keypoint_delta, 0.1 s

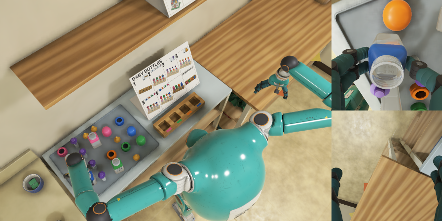R 554 1171 771, 0 100 1, -95 0 30, 126, tips 0 -75 146, 12 74 147, -12 74 147. L -366 1357 387, 0 100 -1, -37 1 93, 45, tips 0 32 145, 12 -30 147, -12 -30 147. Base. Camera 1453, 1 87 49, 100 -2 0

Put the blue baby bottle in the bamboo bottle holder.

R500500500 L502465501505500487494500514t500484496i500512497m500512497 B500500500
